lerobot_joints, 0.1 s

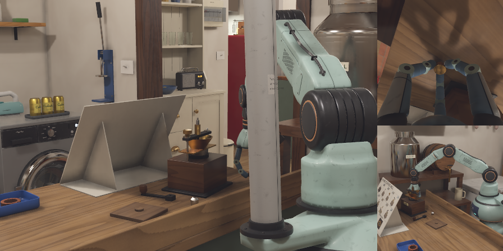R joints 19 52 74 2 49 -134, 577 -200 27, 0 -1 -100, -42 91 -1, 20, tips 0 -18 146, 16 9 146, -15 8 145. Torso joints 312. Base. Camera -766 710 457, 88 -45 -17, -46 -89 -1
{"j1.pos": 18.7, "j2.pos": 51.8, "j3.pos": 74.1, "j4.pos": 1.7, "j5.pos": 49.0, "j6.pos": -134.4, "grip.pos": 14, "thumb_x.pos": 0.0, "thumb_y.pos": -18.3, "thumb_z.pos": 145.6, "index_x.pos": 15.9, "index_y.pos": 9.4, "index_z.pos": 145.7, "middle_x.pos": -14.9, "middle_y.pos": 8.4, "middle_z.pos": 145.3, "t1.pos": 312.0, "forward.pos": 0.0, "left.pos": 0.0, "turn_left.pos": 0.0}

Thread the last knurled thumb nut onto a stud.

{"j1.pos": 18.7, "j2.pos": 51.7, "j3.pos": 74.1, "j4.pos": 1.7, "j5.pos": 49.2, "j6.pos": -134.4, "grip.pos": 3, "thumb_x.pos": 0.0, "thumb_y.pos": -11.2, "thumb_z.pos": 142.5, "index_x.pos": 6.9, "index_y.pos": 4.3, "index_z.pos": 141.5, "middle_x.pos": -6.8, "middle_y.pos": 3.6, "middle_z.pos": 141.1, "t1.pos": 312.0, "forward.pos": 0.0, "left.pos": 0.0, "turn_left.pos": 0.0}
